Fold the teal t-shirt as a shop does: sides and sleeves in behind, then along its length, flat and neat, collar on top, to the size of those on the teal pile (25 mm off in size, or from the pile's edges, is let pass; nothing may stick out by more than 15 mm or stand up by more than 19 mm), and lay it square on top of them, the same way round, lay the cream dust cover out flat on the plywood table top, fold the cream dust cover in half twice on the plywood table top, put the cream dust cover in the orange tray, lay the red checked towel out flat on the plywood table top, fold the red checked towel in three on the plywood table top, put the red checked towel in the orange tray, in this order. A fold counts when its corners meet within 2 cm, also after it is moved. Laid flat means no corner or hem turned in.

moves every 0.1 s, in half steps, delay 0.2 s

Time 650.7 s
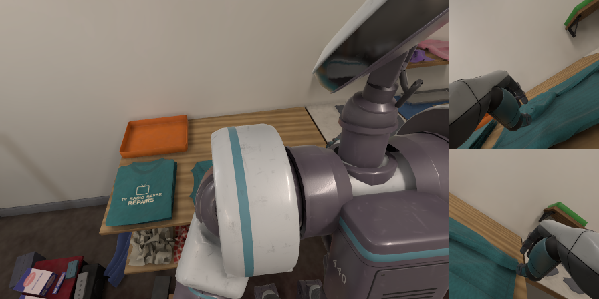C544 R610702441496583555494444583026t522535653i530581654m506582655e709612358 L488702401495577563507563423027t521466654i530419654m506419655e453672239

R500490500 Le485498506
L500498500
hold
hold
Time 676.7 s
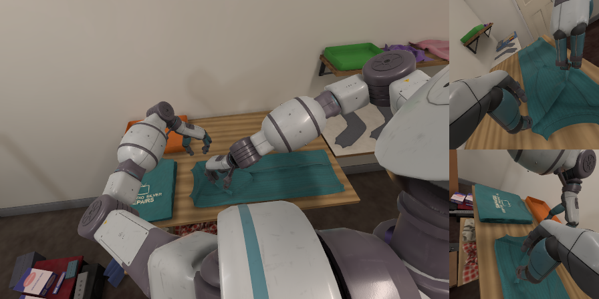C544 R477689395500600500418500557037t521529653i530587654m506587655e602585398 L455689441499600501402499478038t522471653i530413655m506413654e412639330

R460520490498462501500e472512500 L498518505500506500500
R462518494498464501500e469506499 L498518505498508501500
R465516495500462500500e469508497 L497518506498508501500
R465518495500462500500e469514497 L497518506501506502500
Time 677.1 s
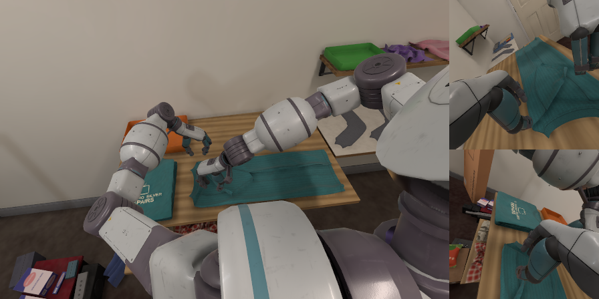C544 R469692393501600500406501533037t521529653i530587654m506587655e596587398 L454692442499600501401499483038t522471653i530413655m506413654e415640333

R466518496500462500500e470522496 L498518505501506502500
R469518497499466503500e477536497 L499518503500506500500
R474514499501470502500e488546495 L500512504500506500500
R482514496500478500500e493542495 L499514503
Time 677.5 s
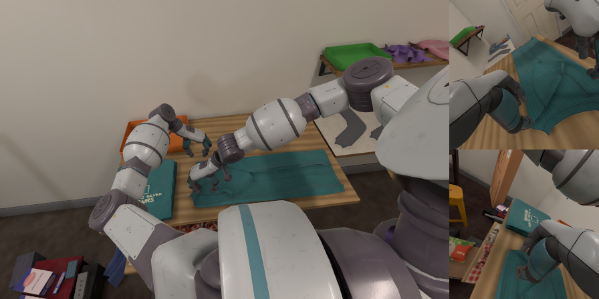C544 R462696392501600500400501507037t521529653i530587654m506587655e590591397 L454696443498600500401498489038t522471653i530413655m506413654e417641335

R486508496500484500500e491526496 L501508502501504502500
R493502499 L498502501
hold
hold
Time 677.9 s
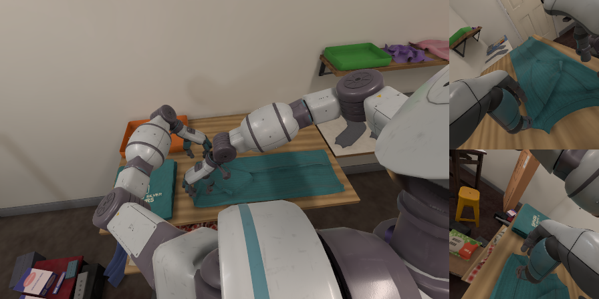C544 R458698391500600500400500492037t521529653i530587654m506587655e588597396 L453698444498600501400498492038t522471653i530413655m506413654e418641336

hold
hold
hold
R500504500500498500500 L500506500
R500510500 L502510499
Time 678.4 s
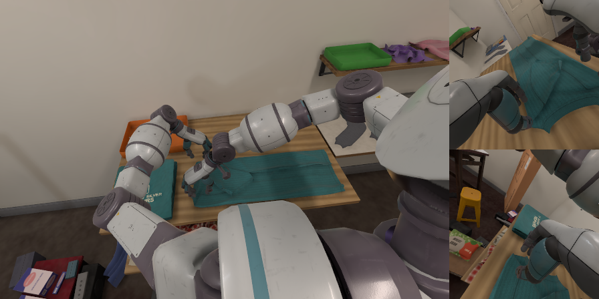C544 R458698391500600500400500492037t521529653i530587654m506587655e588597396 L453698444498600501400498492038t522471653i530413655m506413654e418641336

R500520500 L503520501
R499524503 L502524503
R498528501 L502530503497500499500
R500532500 L502532503
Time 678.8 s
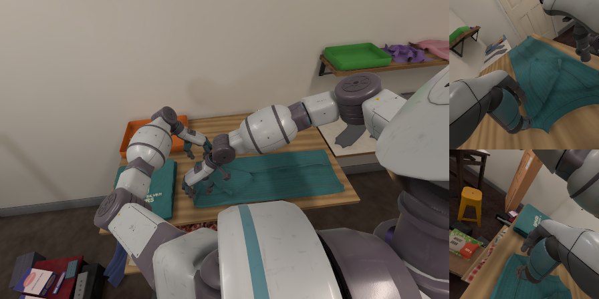C544 R458701391500600500400500491037t521529653i530587654m506587655e588600396 L454702444498600501400498492038t522471653i530413655m506413654e419642336

R499536498e493520495 L502534503
R500534500e493520495 L501534502
R497530499e493518495 L504530503
R499528498e495520496 L503528501
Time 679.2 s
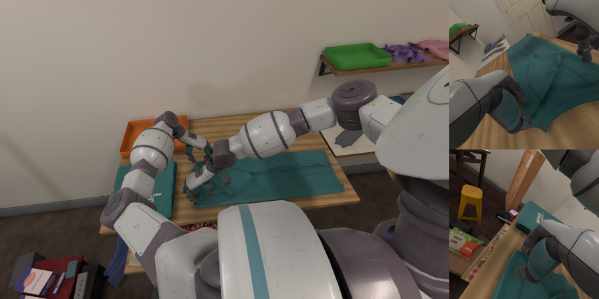C544 R458708391500600500400500491037t521529653i530587654m506587655e587604395 L454708445498600499400498492038t522471653i530413655m506413654e421644337

R500522500500498500500e496514497 L503522501
R501514502 L500516500
hold
hold
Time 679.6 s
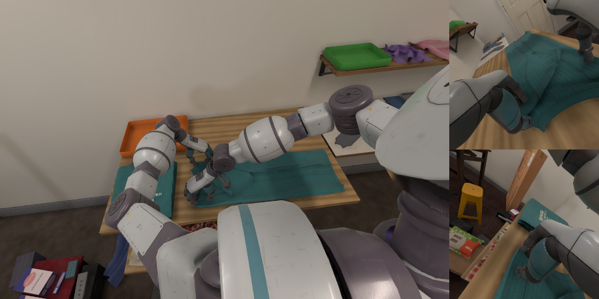C544 R458712391500600500400500491037t521529653i530587654m506587655e586607394 L454713445498600499400498492038t522471653i530413655m506413654e423646338

hold
hold
hold
R500504500 L500504500
R500506500 L500506500
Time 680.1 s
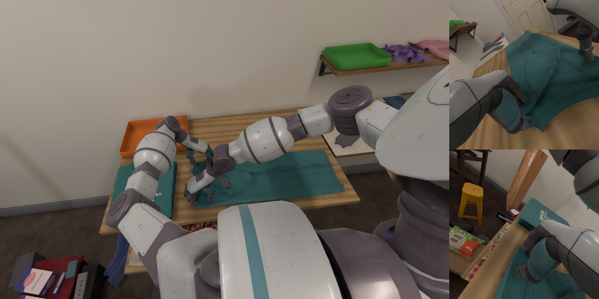C544 R458713391500600500400500491037t521529653i530587654m506587655e586607394 L455713445498600500400498492038t522471653i530413655m506413654e423646338

R500508500 L500508500
R500506500 L500506500
R500506500 L500506500
R500508500 L500508500
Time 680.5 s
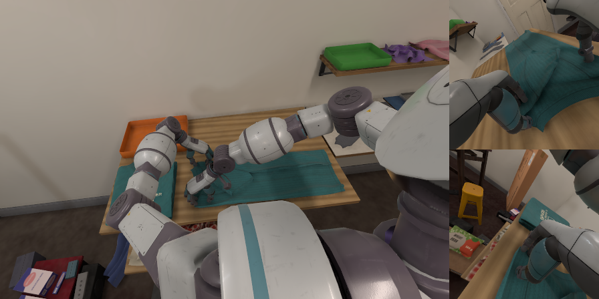C544 R458714391500600500400500491037t521529653i530587654m506587655e586608394 L454714445498600500400498492038t522471653i530413655m506413654e423646338

hold
Ri501501500
hold
L498508501
Ri500501501
L498506501
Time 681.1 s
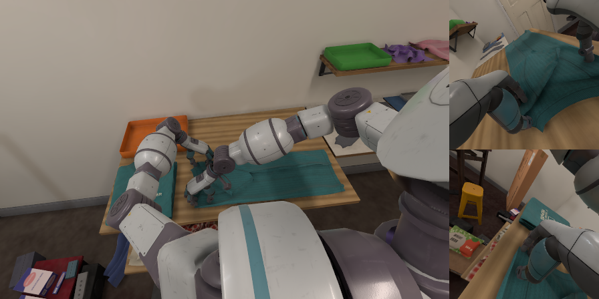C544 R458714391500600500400500491038t521529653i530587654m506587655e585609394 L455715445499600500400499492038t522471653i530413654m506413654e424647338

Lm500499501
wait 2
Rt500503500i500496500m500496500 Lt500495500i500502500m500503500
Rt500505500i500494500m500495500 Lt500494500i500504500m500505500
Rm500495500 Lm500505500
Rt500505500i500494500m500495500 Lt500495500i500504500m500505500
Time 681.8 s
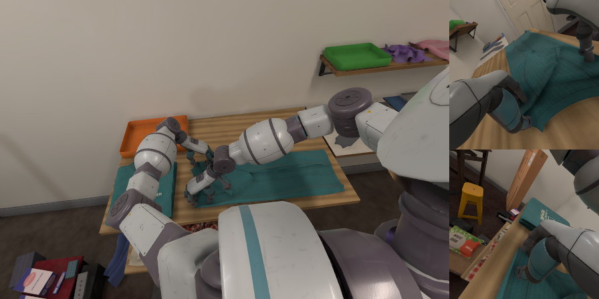C544 R458714391500600500400500491033t521530653i530584655m506584655e586609394 L455715445499600500400499492033t522468653i530414654m506415654e424647338

Rt501505500i500494500m500495500 Lt500496500i500504500m500505500
Ri500494500m500494500 Lt499496500i500504500m500505500
Rt501505500i500493500m500494500 Lt499496500i500504500m500505500
Rt500506500i500493500m500494500 L498508501t500495500i500504500m500505500
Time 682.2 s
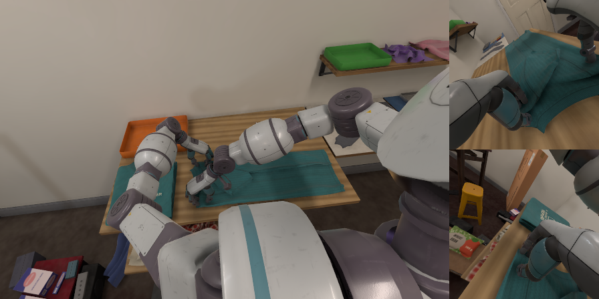C544 R458714391500600500400500491023t521533653i530578655m506578655e586609394 L455715445499600500400499492023t522463653i530419654m506421654e424647338

Rt500506500i500493500m500494500 Lt500495500i500504500m500505500
Rt500507499i500492499m500494499 Lt500495500i500505500m500505500
Rt500507499i500492499m500494499 Lt500495500i500505500m500505500
Rt501508499i500492499m500494499 Lt500495500i500505500m500505500
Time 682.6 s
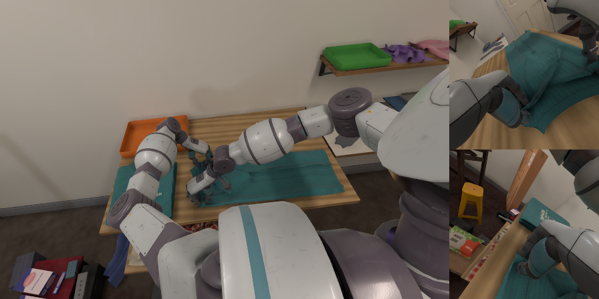C544 R458714391500600500400500491012t521537654i530570655m506571655e585609394 L455715445499600500400499492013t521458654i530423655m506426655e424647338

Rt501502499i500493499m500495500 Lt500494500i500505500m500505500
Ri500494499m500495500 Lt500495500i500506500m500505500
R499506503i500498499m500495500 Lt500494500i500506500m500505500
Rt501509498i499494498m500498499 Lt500494500i500506500m500506500
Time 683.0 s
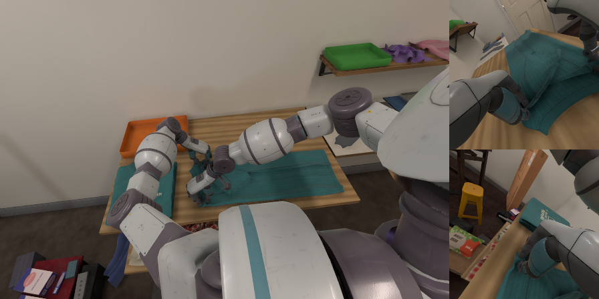C544 R458714391500600500400500491006t521538653i530564655m506565655e585609394 L455715445499600500400499492002t522452654i530428655m506432655e424647338

R501506502t503524493i499486494m501494496 L497508499t500493499i500502499m500506499
R501508502t505537487i499479490m501490494 Lt500489496i500508497m500504498
Rt505541483i498477488m501488493 L496508500t502474490i499518493m501509495
Rm501489494 Lt504462482i499526489m502513493
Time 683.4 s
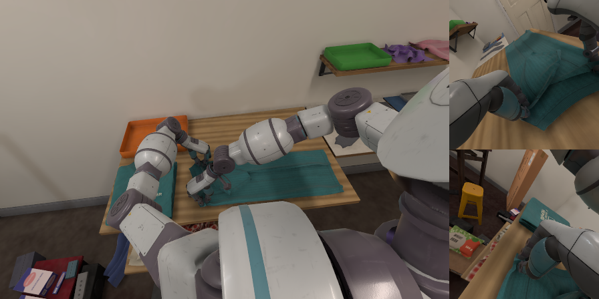C544 R458714391500600500400500491000t521540653i530559654m506563654e585609394 L455715445499600500400499492000t522450655i530430655m505435656e424647338

Rt506539483i499475487m501489494 Lt505459480i499528488m502514493
R498506501 Li499528487
Lm500514492
Rt506539483i498474487
